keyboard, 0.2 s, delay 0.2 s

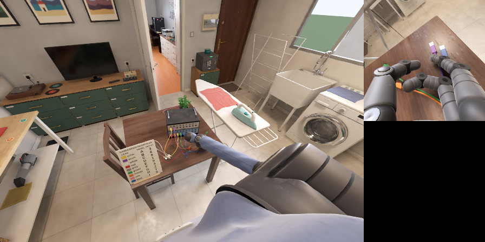R 230 957 699, 66 70 26, -8 41 -91, 0, tips 0 -20 169, 15 22 180, -15 -25 119. Base. Camera 1737, 0 69 72, 100 0 0

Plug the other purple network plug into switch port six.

> d3 r1 w14 k4 q1 l3 index 0 -1 0
